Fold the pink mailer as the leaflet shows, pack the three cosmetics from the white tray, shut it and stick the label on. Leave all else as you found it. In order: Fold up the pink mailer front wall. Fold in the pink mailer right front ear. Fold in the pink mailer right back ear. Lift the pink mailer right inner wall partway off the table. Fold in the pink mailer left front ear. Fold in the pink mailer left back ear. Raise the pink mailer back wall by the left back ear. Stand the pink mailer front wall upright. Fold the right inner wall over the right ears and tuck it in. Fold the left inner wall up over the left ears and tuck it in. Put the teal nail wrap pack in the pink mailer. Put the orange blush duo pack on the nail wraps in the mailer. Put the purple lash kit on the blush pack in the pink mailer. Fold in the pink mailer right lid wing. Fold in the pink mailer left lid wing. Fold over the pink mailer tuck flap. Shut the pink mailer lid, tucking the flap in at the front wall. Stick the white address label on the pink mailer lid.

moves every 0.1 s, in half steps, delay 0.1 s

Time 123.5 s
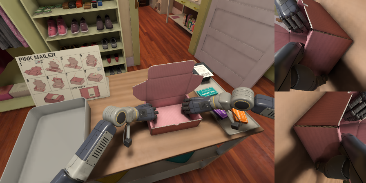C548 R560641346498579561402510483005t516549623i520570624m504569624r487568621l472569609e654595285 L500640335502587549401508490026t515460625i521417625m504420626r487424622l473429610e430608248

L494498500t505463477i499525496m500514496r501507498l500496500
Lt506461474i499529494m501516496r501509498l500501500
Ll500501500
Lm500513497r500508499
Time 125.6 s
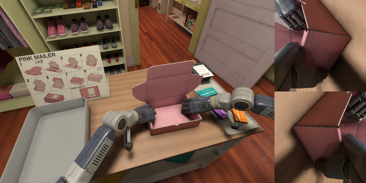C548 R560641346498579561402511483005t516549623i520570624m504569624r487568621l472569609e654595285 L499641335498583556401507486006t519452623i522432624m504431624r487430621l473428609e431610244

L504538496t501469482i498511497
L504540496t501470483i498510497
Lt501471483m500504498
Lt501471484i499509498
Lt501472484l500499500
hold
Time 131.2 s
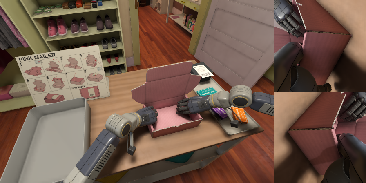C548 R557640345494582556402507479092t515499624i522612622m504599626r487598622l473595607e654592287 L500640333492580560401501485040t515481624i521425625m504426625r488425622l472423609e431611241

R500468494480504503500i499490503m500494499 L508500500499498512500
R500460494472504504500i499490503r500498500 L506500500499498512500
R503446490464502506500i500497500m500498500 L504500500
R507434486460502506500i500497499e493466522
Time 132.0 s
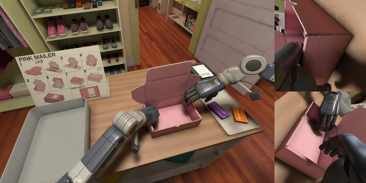C548 R562618340491599514401493486080t515500625i521597626m504594625r488594622l472594607e652580294 L501640333484579560402492484039t515481624i521426625m504426625r488425622l472423609e431610247

R564502500492542502500e540500442
R564506502494542502500e538496440
R562506502494542502500
R560504504494542500500
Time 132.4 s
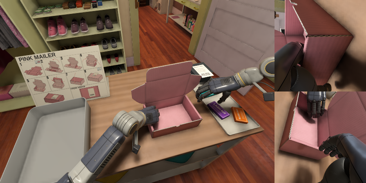C548 R576618340493599510402491517079t515500625i521593625m504594625r488594622l472594607e660579283 L501640333484579560402492484039t515481624i521426625m504426625r488425622l472423609e431610247

R554504509494542500500
R545508519494542502500
R532512532494542502500e504482492
R521512545494542502500e499476510
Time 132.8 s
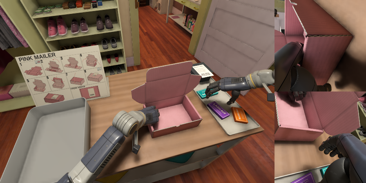C548 R587620343494600507412492548079t515500625i521593625m504594625r488594622l472594607e665578273 L501640333484579560402492484039t515481624i521426625m504426625r488425622l472423609e431610247

R513514555494542500500
R508514559494542500500
R506514559494542502500
R509516557494542502500
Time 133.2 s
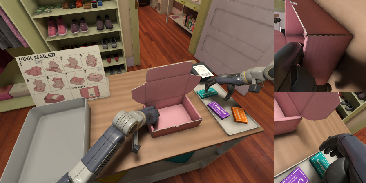C548 R590623357495600502435495576079t515500625i521593625m504594625r488594622l472594607e663572279 L501640334484579560402492484039t515481624i521426625m504426625r488425622l472423609e431610247

R509516557494542502500e477480543
R508514559496542502500
R507516553496538500500
R505522542496532500500
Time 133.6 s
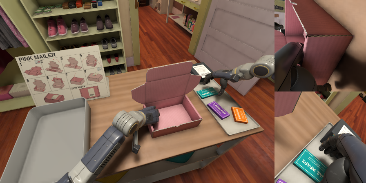C548 R592627369495600500458498591079t515500625i521593625m504594625r488594622l472594607e659569286 L501640333484579560402492484039t515481624i521426625m504426625r488425622l472423609e431610247

R503532524498520500500
R500538506e491514511
R500526498
Rm500504500
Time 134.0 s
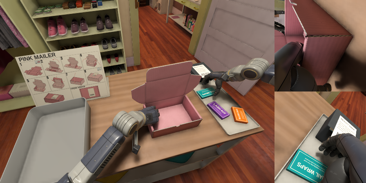C548 R593634373495600499470499595077t515500625i521593625m504591625r488594622l472594607e656571291 L501639333484579560402492484039t515481624i521426625m504426625r488425622l472423609e431610247

hold
Rm499504500
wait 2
Rm499504499
L498498498
Rm500505499
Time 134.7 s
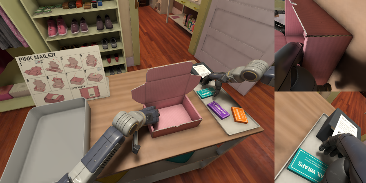C548 R593634373495600500470499595078t515500625i521593625m504592626r488594622l472594607e656571290 L501640333484579560402492484039t515481624i521426625m504426625r488425622l472423609e431610247

hold
hold
R496512502498502500500t500504500i500495500m500496500r500496500l500496502
R494522502
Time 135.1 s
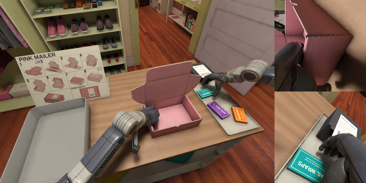C548 R593634373495600500470499595078t515500625i521593625m504592625r488594622l472594607e656572290 L501639333484579560402492484039t515481624i521426625m504426625r488425622l472423609e431610247

R494528502496500500500t500504500i500495500m500495500r500496500
R496530502t500504500i500495500m500495500r500495500l500493501
R498518498t500504500i500495500m500495500
R500508494t500504500i500495500m500495500r500495500l500495500
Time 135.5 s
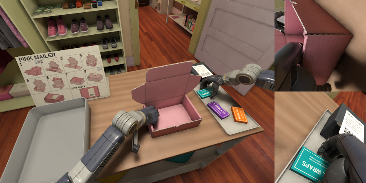C548 R592640374495600498471500596064t515506625i521585625m504585626r488587622l473585610e655575292 L501640334484579559402492484039t515481624i521426625m504426625r488425622l472423609e431610247

R500504494t500504500i500495500m500495500r500495500l500496500
Rt500504500i500495500m500495500r500495500l500496500
Rt500504500i500495500m500495500r500495500l500496500
Rt500504500i500495500m500495500r500495500l500496500
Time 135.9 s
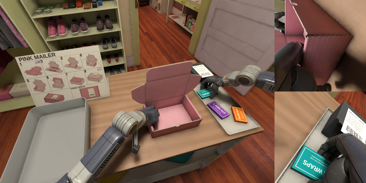C548 R592641373495600498470500596055t515510625i521580625m504580626r488582622l473581609e655576292 L501639333484579560402492484039t515481624i521426625m504426625r488425622l472423609e431610246

R500498498t500499500i500495500m500495500r500495500l500496500
Rt500501500i500499500m500499500r500493500l500495500
Rt500507500i500499500l500497500
Rt500514499i500497499m500499499
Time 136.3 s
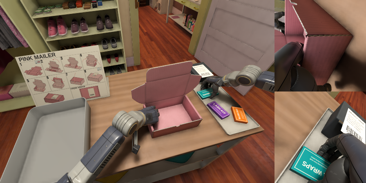C548 R592641373495600498470500596053t515509625i521577625m504577626r488576622l473576609e655576292 L501639333484579560402492484039t515481624i521426625m504426625r488425622l472423609e431610246

Rt500516499i500494499m500497499r500498499
Rt500513499
R500498496t500514498i500492499m500495499l500498500
R500496494t499514498r500498500
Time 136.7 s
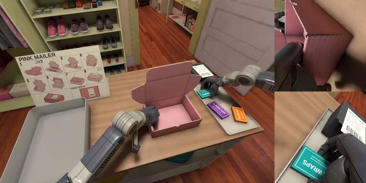C548 R592641373495600498470500596050t516512625i521577625m504577625r488576622l473575609e655576291 L501639333484579560402492484039t515481624i521426625m504426625r488425622l472423609e431610246

R500494494
hold
hold
hold
R500480498e500484502
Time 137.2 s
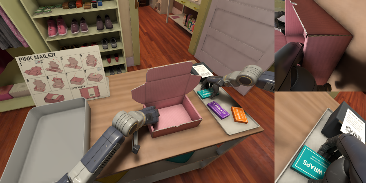C548 R592641373495600498470500596050t515512624i521577625m504577625r487576622l473573609e655575291 L501639333484579560402492484039t515481624i521426625m504426625r488425622l472423609e431610246

R498460494e502476500
R497448484e506468494
R496444470500502500500
R493448445
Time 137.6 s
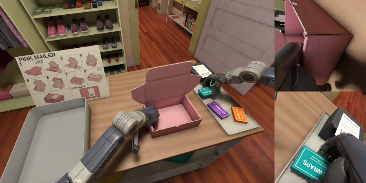C548 R592634371495600498470500596050t515512624i521577625m504577625r487576622l473573609e656571290 L501640333484579560402492484039t515481624i521426625m504426625r488425622l472423609e431610246

R491458423500502500500
R489464413500502500500e523470457
R485464413500504500500e518466461
R473468416
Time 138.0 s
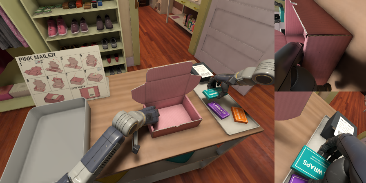C548 R590623354495600499473499596050t515512624i521577625m504577625r487576622l473573609e662562280 L501640333484579560402492484039t515481624i521426625m504426625r488425622l472423609e431610247

R457472423498502500500
R438482440498502500500
R420488457500502500500e464486560
R410496472e451490579
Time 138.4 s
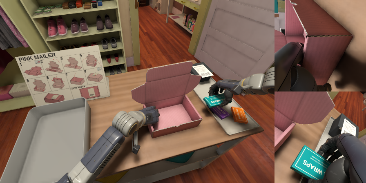C548 R581618341495600499475500597050t515512624i521577625m504577625r487576622l473573609e661559281 L501639333484579560402492484039t515481624i521426625m504426625r488425622l472423609e431610247

R407500480498502500500e436494588
R407500482e424500588
R407500482500502500500e419498581
R407500482e409500575
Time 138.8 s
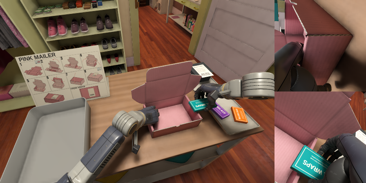C548 R561618336495600498476500597050t515512624i521577625m504577625r487576622l473573609e648558299 L501640333484579560402492484039t515481624i521426625m504426625r488425622l472423609e431610247

R409504482e410502565
R421524485500502502500e413518553
R436548490e429530540
R460568496e448538527
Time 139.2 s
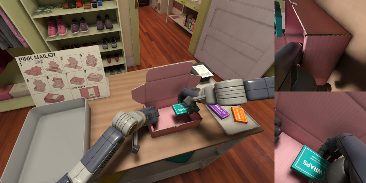C548 R540622333495600498477500597050t515512624i521577625m504577625r487576622l473573609e626561315 L501639333484579560402492484039t515481624i521426625m504426625r488425622l472423609e431610247

R482574499
R492562500
R496546500
R498532500
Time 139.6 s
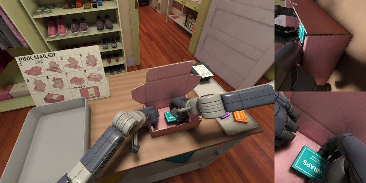C548 R535636333494600498477500597050t515512624i521577625m504577625r487576622l473573609e621569317 L501640333484579560402492484039t515481624i521426625m504426625r488425622l472423609e431609246

R500524498
R502512498e492500502
Re494494502
Le500498504
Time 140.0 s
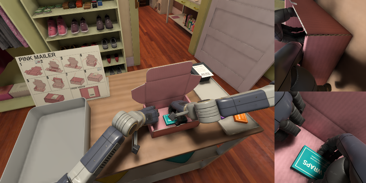C548 R535641333494600499477500597050t515512624i521577625m504577625r487576622l473573609e621571317 L501640333484579560402492484039t515481624i521426625m504426625r488425622l472423609e431610246

R500496498
hold
hold
hold
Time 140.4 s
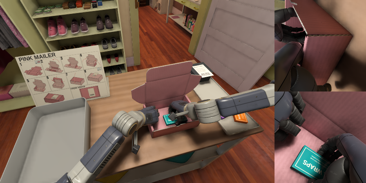C548 R535641333494600498477500597050t515512624i521577625m504577625r487576622l473573609e620570317 L501640333484579560402492484039t515481624i521426625m504426625r488425622l472423609e431610247

hold
R502498500
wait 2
Rt498513498r501497499
hold
Rt499507500i500496500m500498500r500499500
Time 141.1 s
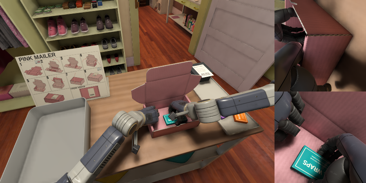C548 R535641333494600498477500597050t514512624i521576625m504577625r488576621l473573609e621570317 L501639333484579560402492484039t515481624i521426625m504426625r488425622l472423609e431610247

Rt501500500i500501500m500501500r499500500
Rt501499500i500502500m500502500r499502500l500502500
Rt501498500i500503500m500503500r500503500l500503500
Rt500497500i500504500m500504500r500504500l500505500
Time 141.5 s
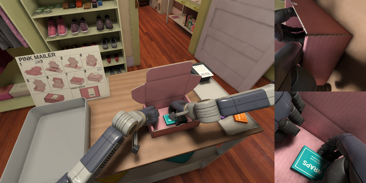C548 R535641333494600498477500597054t515510624i521579625m504579625r487578622l473575609e621570317 L501639333484579560402492484039t515481624i521426625m504426625r488425622l472423609e431610247

Rt500496500i500506500m500507500r500508500l500509500
Rt500498500r500507500l500509500
Rt500501500
Rt500501500l500503500
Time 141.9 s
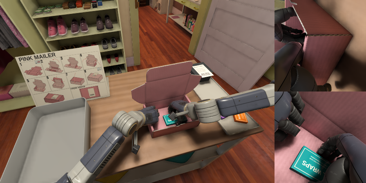C548 R535641333494600498477500597062t515508624i521585625m504585625r487586622l473587609e621570317 L501639333484579560402492484039t515481624i521426625m504426625r488425622l472423609e431610247

Rt500501500i500501500l500503500
hold
R502496498
R502484498
R500466498
R502444498
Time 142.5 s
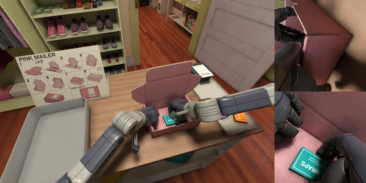C548 R536638333494600498477500597062t515508624i521585625m504585625r487586622l473588609e621569317 L501640333484579560402492484039t515481624i521426625m504426625r488425622l472423609e431610247

R508422498
R528420500500494498500
R560438502500486498500e579456459
R584456503500478500500e608466435
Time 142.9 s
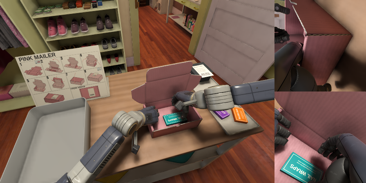C548 R542622333495600498473500596062t515508624i521585625m504585625r487586622l473588609e630559312 L501640333484579560402492484039t515481624i521426625m504426625r488425622l472423609e431610247

R594470502500474502500e613486417
R597482494500470500500e612496403
R597494484500462500500e601502388
R595500480500458500500
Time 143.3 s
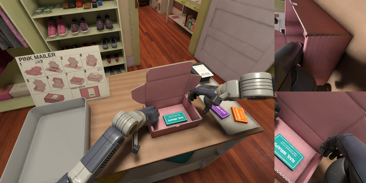C548 R560618333495600497454500589062t515508624i521585625m504586625r487586622l473588609e649557298 L501639333484579560402492484039t515481624i521426625m504426625r488425622l472423609e431610246

R596502476500456500500
R598504478500454498500
R597504480500454498500
R595508486500456500500
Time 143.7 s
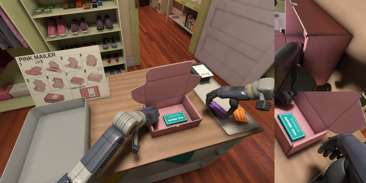C548 R581618328496600496428500570062t515508624i521585625m504586625r487586622l473588609e666561271 L501639333484579560402492484039t515481624i521426625m504426625r488425622l472423609e431610247

R593514494500458500500
R594520504500462500500e504546464
R593526512500464498500e499536486
R589530518500466498500e498532498
